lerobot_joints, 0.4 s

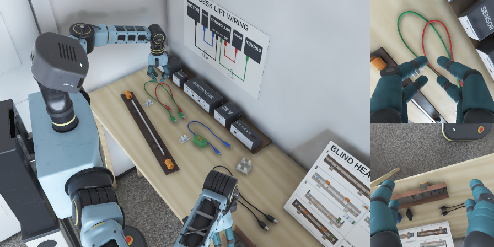R joints -18 98 26 130 101 -91 -47, 353 -318 221, 0 0 -100, 0 100 0, 112, tips 19 -66 131, 19 66 131, -19 66 131, -19 -66 131. L joints 100 75 -113 77 -84 77 -23, 464 519 107, 0 -1 -100, 91 -41 0, 14, tips 18 15 131, 19 -15 131, -19 -15 131, -19 15 131. Torso joints 659. Base. Camera 110 -727 1142, 25 65 -72, 93 -36 0
{"right_j1.pos": -17.9, "right_j2.pos": 98.1, "right_j3.pos": 26.5, "right_j4.pos": 129.7, "right_j5.pos": 101.4, "right_j6.pos": -91.4, "right_j7.pos": -47.3, "right_grip.pos": 100, "right_thumb_x.pos": 18.6, "right_thumb_y.pos": -65.9, "right_thumb_z.pos": 131.1, "right_index_x.pos": 18.6, "right_index_y.pos": 65.8, "right_index_z.pos": 131.2, "right_middle_x.pos": -18.6, "right_middle_y.pos": 65.8, "right_middle_z.pos": 131.2, "right_ring_x.pos": -18.6, "right_ring_y.pos": -65.7, "right_ring_z.pos": 131.2, "left_j1.pos": 100.1, "left_j2.pos": 75.3, "left_j3.pos": -113.4, "left_j4.pos": 77.0, "left_j5.pos": -84.0, "left_j6.pos": 77.3, "left_j7.pos": -23.5, "left_grip.pos": 12, "left_thumb_x.pos": 18.2, "left_thumb_y.pos": 15.0, "left_thumb_z.pos": 131.4, "left_index_x.pos": 18.6, "left_index_y.pos": -14.8, "left_index_z.pos": 131.1, "left_middle_x.pos": -18.6, "left_middle_y.pos": -15.3, "left_middle_z.pos": 131.1, "left_ring_x.pos": -18.6, "left_ring_y.pos": 15.4, "left_ring_z.pos": 131.2, "t1.pos": 658.8, "forward.pos": 0.0, "left.pos": 0.0, "turn_left.pos": 0.0}

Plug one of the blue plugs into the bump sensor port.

{"right_j1.pos": -20.3, "right_j2.pos": 97.2, "right_j3.pos": 23.7, "right_j4.pos": 130.7, "right_j5.pos": 97.2, "right_j6.pos": -88.0, "right_j7.pos": -46.7, "right_grip.pos": 100, "right_thumb_x.pos": 18.6, "right_thumb_y.pos": -65.8, "right_thumb_z.pos": 131.2, "right_index_x.pos": 18.6, "right_index_y.pos": 65.7, "right_index_z.pos": 131.2, "right_middle_x.pos": -18.6, "right_middle_y.pos": 65.7, "right_middle_z.pos": 131.2, "right_ring_x.pos": -18.6, "right_ring_y.pos": -65.7, "right_ring_z.pos": 131.2, "left_j1.pos": 96.2, "left_j2.pos": 76.3, "left_j3.pos": -114.1, "left_j4.pos": 72.6, "left_j5.pos": -83.0, "left_j6.pos": 73.1, "left_j7.pos": -30.5, "left_grip.pos": 13, "left_thumb_x.pos": 18.2, "left_thumb_y.pos": 15.2, "left_thumb_z.pos": 131.4, "left_index_x.pos": 18.6, "left_index_y.pos": -15.3, "left_index_z.pos": 131.2, "left_middle_x.pos": -18.6, "left_middle_y.pos": -15.9, "left_middle_z.pos": 131.2, "left_ring_x.pos": -18.6, "left_ring_y.pos": 15.8, "left_ring_z.pos": 131.3, "t1.pos": 658.9, "forward.pos": 0.0, "left.pos": 0.0, "turn_left.pos": 0.0}
